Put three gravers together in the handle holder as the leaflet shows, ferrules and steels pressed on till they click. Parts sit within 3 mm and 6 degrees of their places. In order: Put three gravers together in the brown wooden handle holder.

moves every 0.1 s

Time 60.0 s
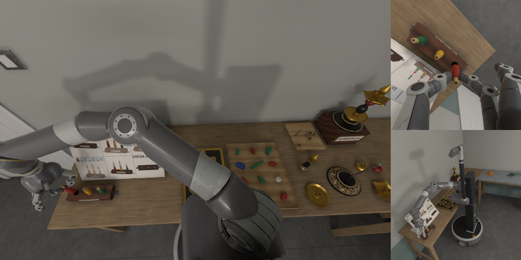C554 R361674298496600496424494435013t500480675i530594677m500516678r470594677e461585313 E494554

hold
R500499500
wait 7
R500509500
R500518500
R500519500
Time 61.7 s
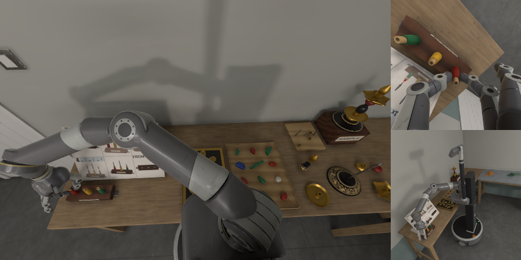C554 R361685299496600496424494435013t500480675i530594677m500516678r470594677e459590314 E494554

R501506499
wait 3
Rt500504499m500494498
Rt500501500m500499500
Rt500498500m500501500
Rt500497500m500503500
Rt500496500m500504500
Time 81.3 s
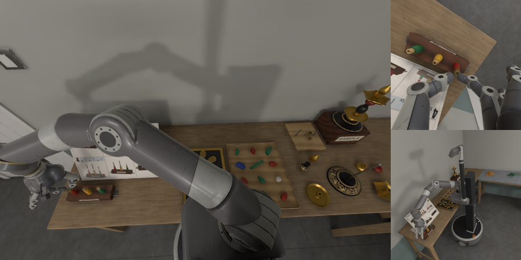C554 R363675299495600498412495453006t500483674i530614665m500513676r470614666e461572303 E494554

R549480511r500509492e538457517
R561482514e547453516
R568483514e552454513
R571484515499502499500i500501499e554457508
R572484515499503498500e555460501
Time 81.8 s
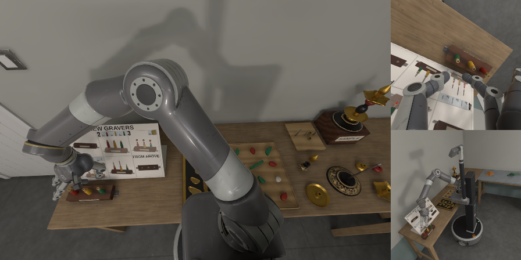C554 R396664306494600498411494454027t500474676i530624657m500524678r470624657e487547310 E494554

R572485515500504498500e555464494
R571485516500505499500e555466487
R570485515499505499500
R569485515499506498500
R565487515499506498500
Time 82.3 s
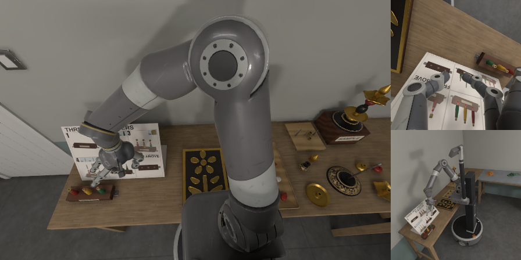C554 R431657314494600498408494461027t500474676i530625657m500524678r470624657e517528300 E494554

R561489514499505499500
R560490515499505499500
R561491516500506498500
R562492517500506498500
R565493519499506499500
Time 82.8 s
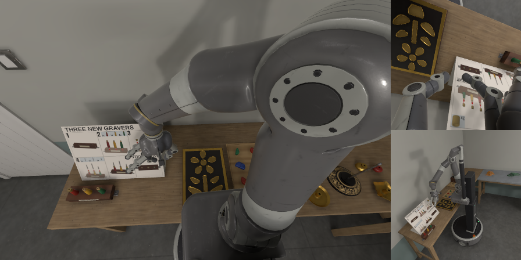C554 R468651323494600499404494472027t500474676i530625657m500524678r470624657e531519275 E494554

R569494522499507499500
R570495523500507499500
R570497524500507499500
R569499526500507499500
R570501527500507499500
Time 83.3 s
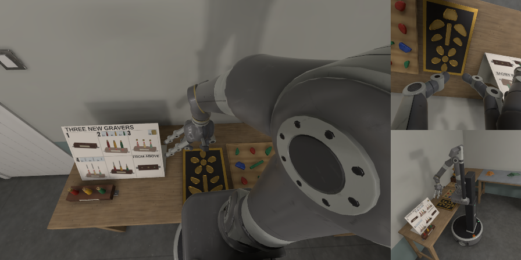C554 R506649336494600499401494485027t500474676i530625657m500524678r470624657e531518262 E494554

R570503528500507498500
R569505527500507498500
R570506526500508499500
R571507526500508499500
R571508524500507498500
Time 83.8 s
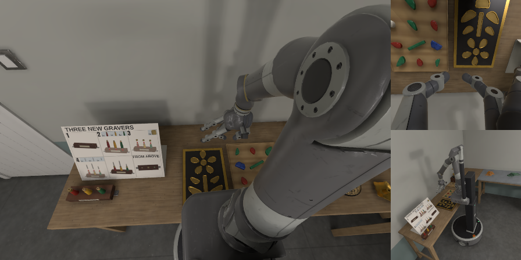C554 R544652350493600499400493499027t500474676i530625657m500524678r470624657e541519276 E494554

R571509523501507498500
R572510521501507499500
R573511519500507499500e537512527
R573512519500506498500
R573512518501506498500
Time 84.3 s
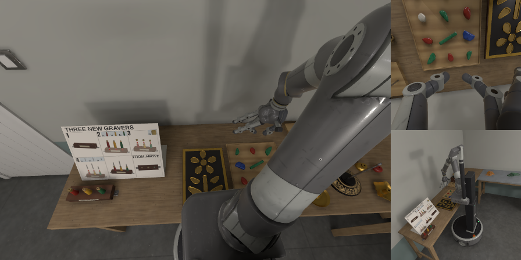C554 R583657361494600500401494511027t500474676i530625657m500524678r470624657e559525291 E494554

R572512516501506499500
R573513514501506499500
R574515514501506499500
R572515514501506499500
R572514513500505499500
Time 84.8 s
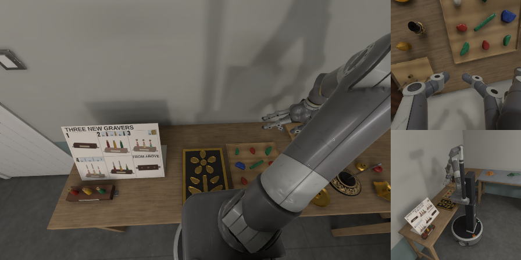C554 R622665369494600501403494522027t500474676i530625657m500524678r470624657e580538303 E494554

R573514513500504498500
R573516514
R570517514501501499500
R563520511
R551523509
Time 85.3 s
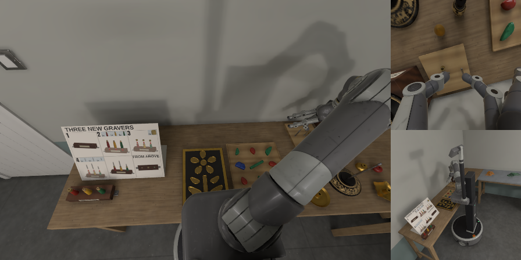C554 R660673375494600501404494526027t500474676i530625657m500524678r470624657e601562312 E494554

R530522507
R514518504
R505510502
R501504501
hold
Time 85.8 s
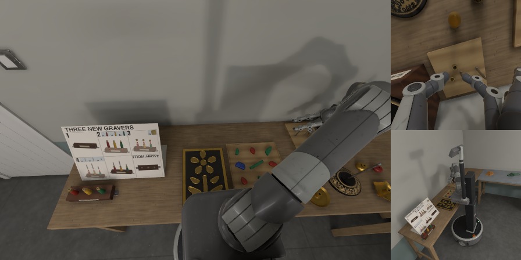C554 R669681377494600501404494526027t500474676i530625657m500524678r470624657e607572315 E494554

hold
hold
hold
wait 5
R501511500
R501521500
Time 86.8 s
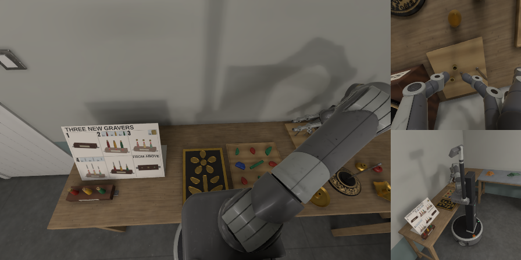C554 R669684377495600501404495526027t500474676i530625657m500524678r470624657e607573315 E494554

R500527500
R500526500
R499520499
R500512500
R500505500
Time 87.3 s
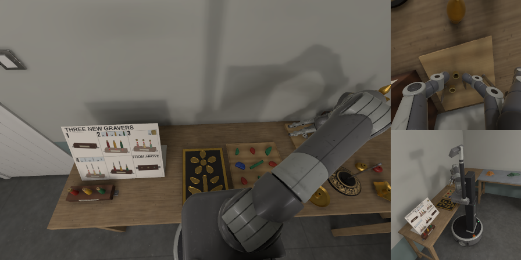C554 R669695377495600501404495526027t500474676i530625657m500524678r470624657e609579317 E494554

hold
hold
Rt500505500m500496500
hold
hold
Rt500505500m500496500
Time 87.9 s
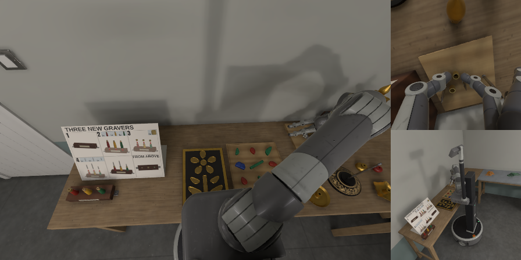C554 R669695377495600501404495526020t500478676i530625657m500521678r470624657e609579317 E494554

Rt500505500m500496500
Rm500496500
Rt500505500m500496500
Rt500501500m500499500
Rt500503499i500497503m500495498r500497503
Rt500505498i500493506m500491497r500494505
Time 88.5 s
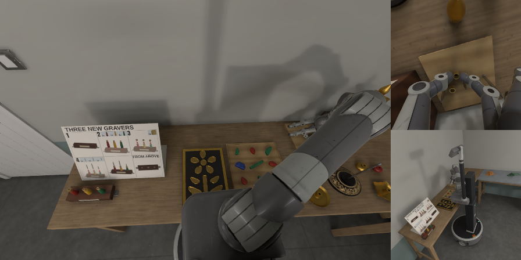C554 R669695377495600501404495526013t500482676i530625657m500518678r470624657e609579317 E494554

R500493500r500493506
R500481500t500506498i500492506m500491497r500492506
R493467499i500492506r500492506
R483456497i500492506r500492506
R466456494i500492505r500492505
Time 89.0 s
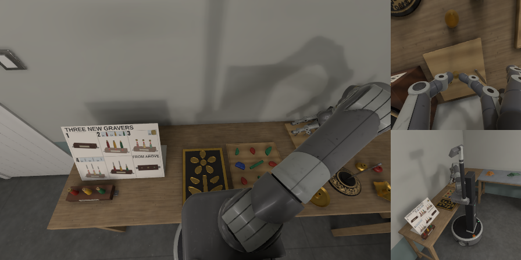C554 R666682377495600502404495526011t500482676i530613666m500517678r470613666e605569314 E494554

R449467491i500492505r500492505
R437477489499503500500i500492505r500492505
R432483487499510501500i500492505r500492505
R430485487500516501500i500492504r500492505
R430485487499520501500r500492504
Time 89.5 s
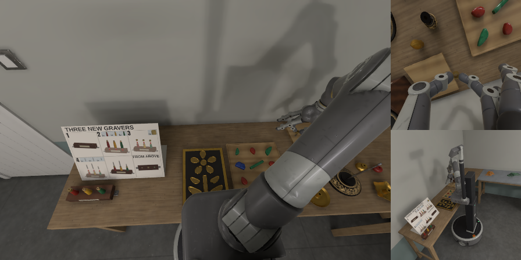C554 R633669371496600503408495539011t500482676i530601674m500517678r470601673e585542306 E494554

R429484487499522501500
R429485487499523501500i500496502
R430485486499525501500r500498501
R430486486500526501500
R430486486500527501500
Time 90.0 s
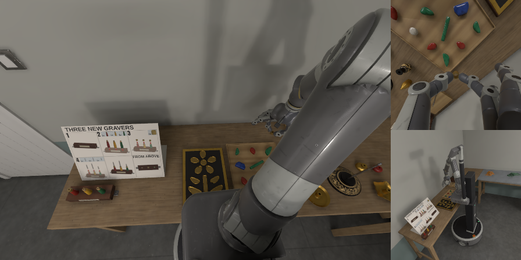C554 R594661363498600505435495576011t500482676i530595676m500517678r470595676e559526295 E494554

R431487485499527501500
R432488484499527502500
R434489483500527502500
R436490483500527501500
R438491482499526501500
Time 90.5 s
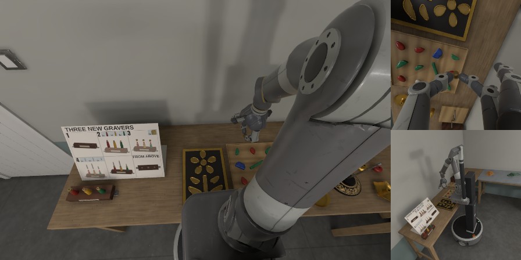C554 R561655355500600506476494597011t500482676i530595677m500517678r470595676e542519278 E494554

R438492481499526501500
R438492480500527501500
R438493479500527501500
R439494478499526501500
R439495477499526502500
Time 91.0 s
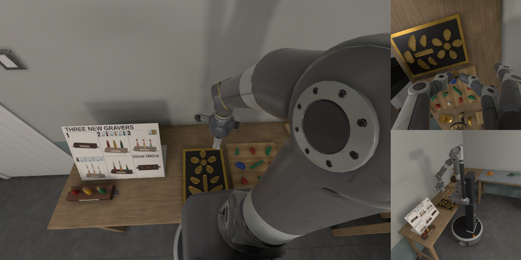C554 R523650343503600505531494595011t500482676i530595677m500517678r470595676e535518264 E494554

R439496477500525502500
R440498478500524501500
R441499479499523501500
R440500480499523502500
R440501480500522502500
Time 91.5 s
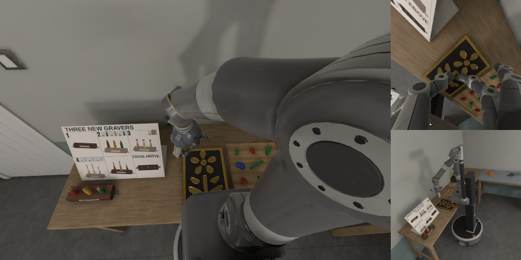C554 R494649331505600504567494574011t500482676i530595677m500517678r470595676e532518264 E494554

R439502481500521501500
R439503482499520501500
R437504483499519502500
R435505482500519502500
R433507481500514501500e471516545
